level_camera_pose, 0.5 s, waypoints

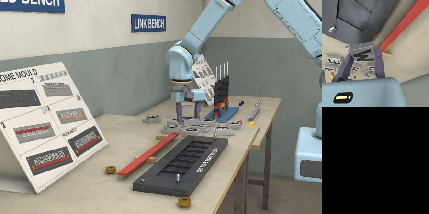R 64 293 1304, -1 100 0, -91 -1 -41, 51. Camera 383, 0 19 98, 100 0 0
R516573576499600500409499459051

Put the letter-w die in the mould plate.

R523576568499600500405500531041
